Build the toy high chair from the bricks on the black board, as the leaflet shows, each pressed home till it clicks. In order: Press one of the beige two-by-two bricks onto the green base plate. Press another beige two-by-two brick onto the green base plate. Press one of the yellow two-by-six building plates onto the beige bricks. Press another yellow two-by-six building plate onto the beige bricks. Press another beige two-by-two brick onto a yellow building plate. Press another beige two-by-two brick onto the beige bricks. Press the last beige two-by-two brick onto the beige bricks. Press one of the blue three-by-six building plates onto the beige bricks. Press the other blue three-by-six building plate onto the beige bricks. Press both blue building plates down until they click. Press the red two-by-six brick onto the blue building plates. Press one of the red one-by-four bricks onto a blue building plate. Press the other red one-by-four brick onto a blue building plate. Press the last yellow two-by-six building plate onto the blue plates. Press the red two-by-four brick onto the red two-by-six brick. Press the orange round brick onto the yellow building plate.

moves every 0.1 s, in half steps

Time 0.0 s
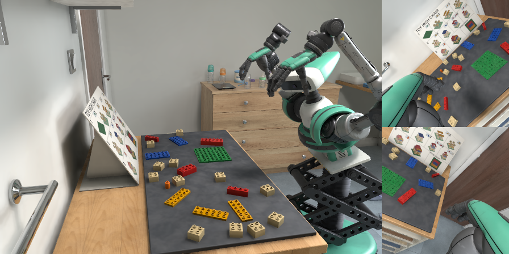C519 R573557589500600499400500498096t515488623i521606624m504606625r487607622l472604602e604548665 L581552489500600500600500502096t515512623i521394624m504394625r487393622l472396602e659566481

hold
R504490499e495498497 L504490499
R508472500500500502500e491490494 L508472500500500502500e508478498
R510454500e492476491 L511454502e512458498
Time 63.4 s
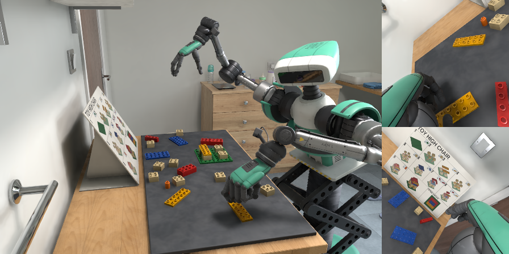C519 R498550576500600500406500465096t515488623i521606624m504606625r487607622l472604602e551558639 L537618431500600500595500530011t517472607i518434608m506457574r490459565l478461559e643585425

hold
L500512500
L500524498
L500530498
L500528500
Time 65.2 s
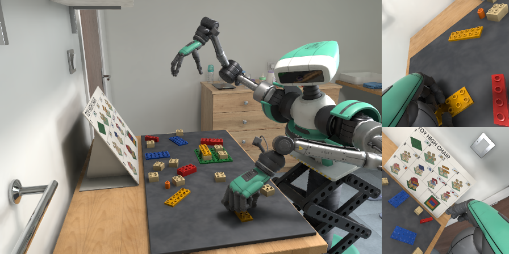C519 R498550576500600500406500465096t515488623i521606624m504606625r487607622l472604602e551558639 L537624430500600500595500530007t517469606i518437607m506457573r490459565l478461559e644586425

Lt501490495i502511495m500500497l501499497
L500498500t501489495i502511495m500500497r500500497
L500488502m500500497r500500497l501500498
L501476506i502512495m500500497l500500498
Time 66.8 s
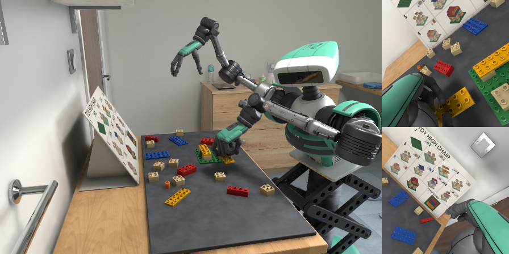C519 R498550576500600500407500465096t515488623i521606624m504606625r487607622l472604602e551559639 L532612497500600500598500522008t517469607i518438608m506455563r490457556l478458551e610575436

L493506632502506500500e414480567
L493508622502504500500e423484569
L495510593502504500500t501489495e443488559
L499514562t501488494
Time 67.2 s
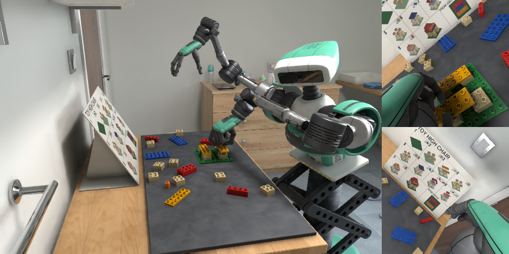C519 R498550577500600500406500465096t515488623i521606624m504606625r487607622l472604602e551558639 L531613522501600501598499519008t517469607i519438608m506455563r490457556l478458551e594572450

L500508529500502502500t501489495
L500504508t501493496i501507496
Lt500495497i500505497
hold
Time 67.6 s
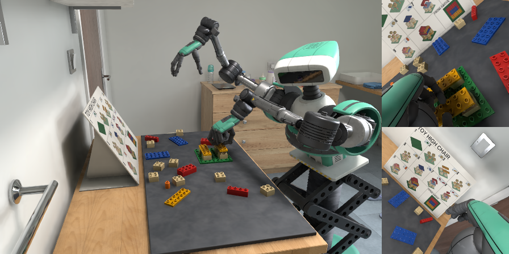C519 R498550576500600500406500465096t515488623i521606624m504606625r487607622l472604602e551558639 L531615525500600501598500518008t517469607i518438608m506455563r490457556l478458551e592572452

Lt501495497
hold
L500500500
L502504500498500500500
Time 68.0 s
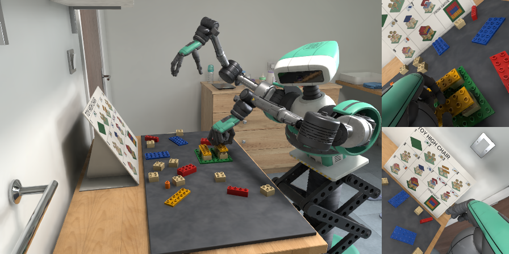C519 R498550576500600500406500465096t515488623i521606624m504606625r487607622l472604602e551558639 L531615525500600501598500518008t518469606i518437608m506455563r490457556l478458551e592572452

L502508500
L502508502
L500506500
L500504500
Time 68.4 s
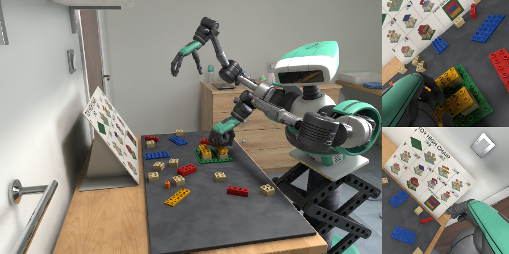C519 R498550576500600500406500465096t515488623i521606624m504606625r487607622l472604602e551558639 L531616525500600500598500518008t518469606i518437608m506455563r490457556l478458551e592573452

L500510500
L500518500499500496500
L500524500500500492500t500494498i501506498
L498532500501500487500t500493498i501508498
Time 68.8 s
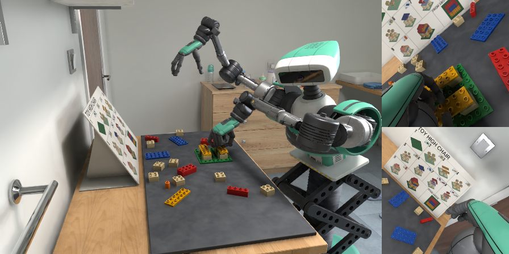C519 R498550576500600500407500465096t515488623i521606624m504606625r487607622l472604602e551558639 L531617525501600500598499518008t518469606i518437606m506455563r490457556l478458551e591574452

L500540500499500496500t500492497i501509498
L502548500495500513500t501491497i502510498
L502550500t501489496i502511497
L498550500500502490500t501489497i502512497
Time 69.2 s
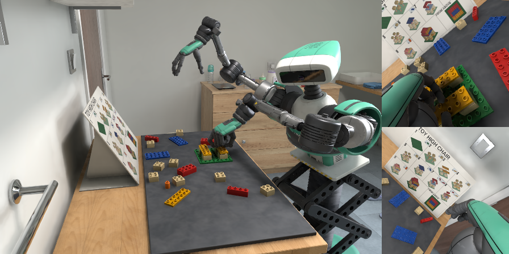C519 R499550577500600500406500465096t515488623i521606624m504606625r487607622l472604602e551558639 L531618525494600499598506519008t518468604i518436606m506455563r490457556l478458551e592574451

L496550499502502481500
R489506498 L492504500498500502500
L492504500500500500500
hold
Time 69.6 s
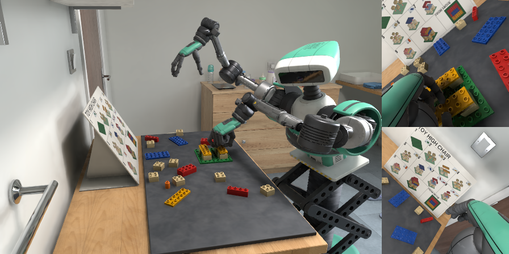C519 R498551576500600500406500465096t515488623i521606624m504606625r487607622l472604602e551559639 L530617525496600500598504518008t517469605i518437607m506455563r490457556l478458551e592575451

Lt501488496i502512495
Lt501488495
hold
L500506500
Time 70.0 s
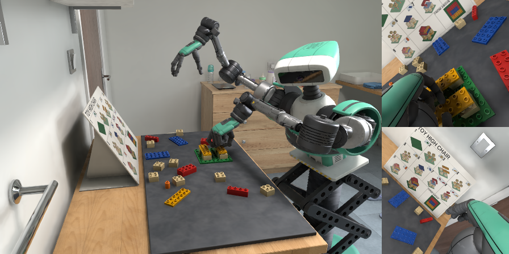C519 R498550576500600500406500465096t515488623i521606624m504606625r487607622l472604602e551559639 L530617525498600501598502518008t518469606i518437608m506455563r490457556l478458551e592575452

L502504500
hold
L502502500
hold
L500500500
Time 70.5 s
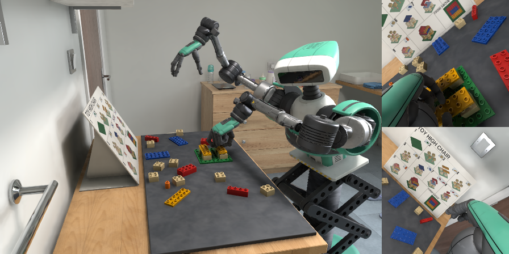C519 R498550576500600500406500465096t515488623i521606624m504606625r487607622l472604602e551559639 L530617525498600501598502518007t518469606i518437608m506455563r490457556l478458551e592574452

L500498500
L500496500
Lt501492496i502508495
L500496500t500495498i501505497
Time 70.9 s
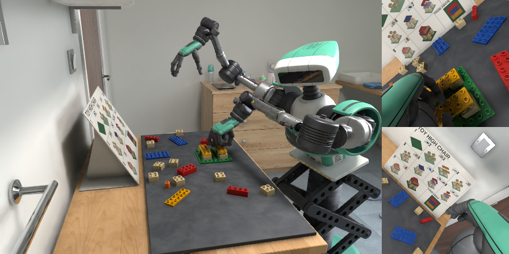C519 R498550576500600500406500465096t515488623i521606624m504606625r487607622l472604602e551559639 L530616525498600501598501518007t518469606i518438608m506455563r490457556l478458551e592574452

hold
R500500500
Lt501494497
hold
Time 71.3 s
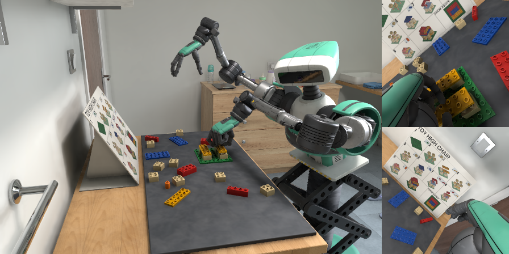C519 R498550576500600500406500465096t515488623i521606624m504606625r487607622l472604602e551559639 L530616525498600501598501518007t518469606i518437608m506455563r490457556l478458551e592574452

L502502500
hold
hold
hold
L504498499498504500500
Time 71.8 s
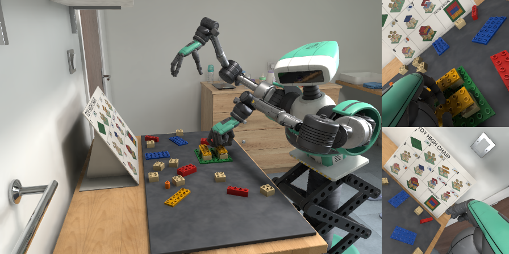C519 R498550576500600500406500465096t515488623i521606624m504606625r487607622l472604602e551559639 L530616525498600501598501518007t518469606i518437608m506455563r490457556l478458551e592574452

L508498500498508500500
hold
hold
L500502500
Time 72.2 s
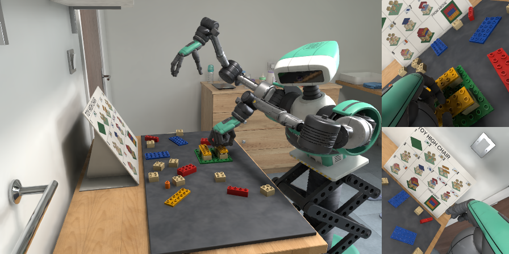C519 R498550576500600500406500465096t515488623i521606624m504606625r487607622l472604602e551559639 L531616525498600500599502514007t518469606i518437608m506455563r490457556l478458551e592574451

L500504500
L500506500
L500508500
L500514500501500496500
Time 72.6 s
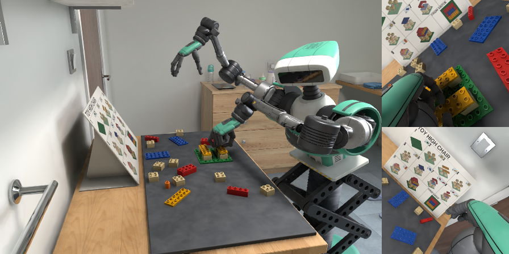C519 R498550576500600500406500465096t515488623i521606624m504606625r487607622l472604602e551559639 L531617525498600500599502515007t518469606i518437608m506455563r490457556l478458551e592575451

L500524500500500492500t500493497i501507497
L500530500502500489500i501508497
L500538498500500492500t501492497i502510497
L502542500497500507500t501491497e501510496
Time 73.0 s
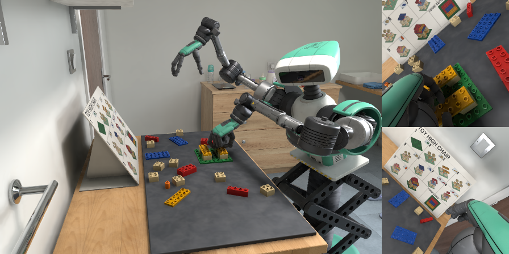C519 R498550576500600500406500465096t515488623i521606624m504606625r487607622l472604602e551559639 L531618525501600501599499515008t518469605i518437606m506455563r490457556l478458551e592576451

L504546499493500518500t501489496i502512496e505508493
L502546500496500503500e500510498
L498546498500500482500
L496546499501500484500
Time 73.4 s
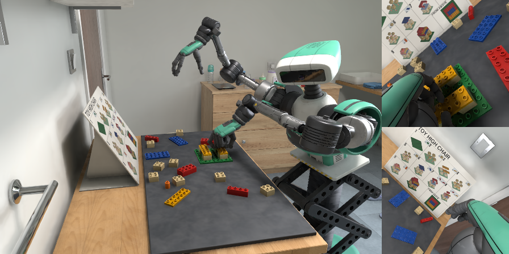C519 R499550577500600500406500465096t515488623i521606624m504606625r487607622l472604602e552558639 L531619525498600501599502515008t518468603i518436605m506455563r490457556l478458551e593575450

L500542498499502496500
R491504498 L494504499500500498500
R492504500
R494502499
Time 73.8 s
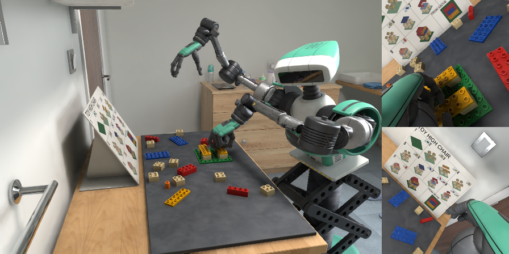C519 R497551576500600500406500465096t515488623i521606624m504606625r487607622l472604602e551559639 L530618525498600501599502515008t518469605i518438607m506455563r490457556l478458551e592575451

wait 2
L498508498
L498506498
L500504498
L500502498
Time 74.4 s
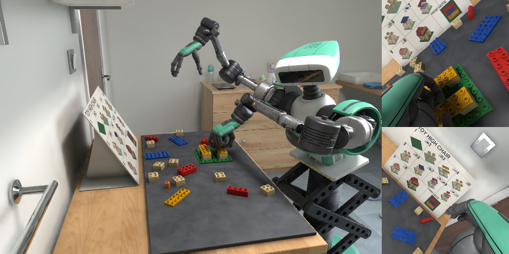C519 R498551576500600500406500465096t515488623i521606624m504606625r487607622l472604602e551559639 L530618525498600501599502515008t518469606i518438607m506455563r490457556l478458551e592575451

Lt501490496i502509496
Lt500496499i500504499
Lt500501500i500499500
Lt500502500
Lt500503500i500498500
Li500497500
L502500500
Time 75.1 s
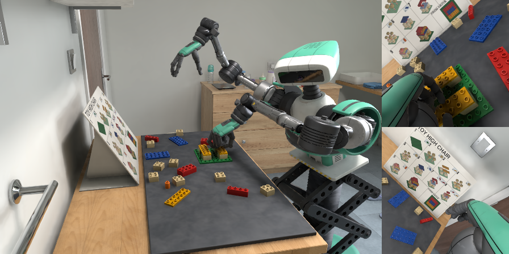C519 R497551576500600500406500465096t515488623i521606624m504606625r487607622l472604602e551559639 L530618525498600501599502515010t518471606i518436607m506455563r490457556l478458551e592575451

L502494500i499498501
L502484500i499498501
L505478487500506500500m500501503r500501502l500501501
L514476469500516500500m500501506r500503503l500500503
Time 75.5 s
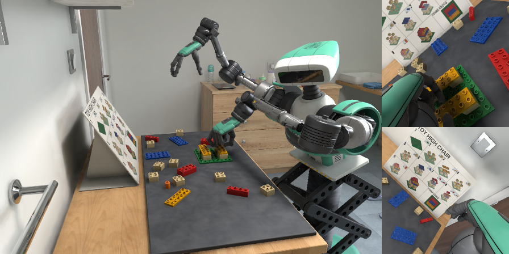C519 R497551576500600500406500465096t515488623i521606624m504606625r487607622l472604602e551559639 L531616524498600501599501514012t518472606i517434608m506456563r490458556l478458551e593574450

L529482435500532500500m500500506r500502506l500501503e572510432
L543488403500546500500m500500506r500501504l501502506e610522410
L551496381502556500500i500501500m500500506r500500503e638534408
L555498374502562500500r500500502l500500503e650538424
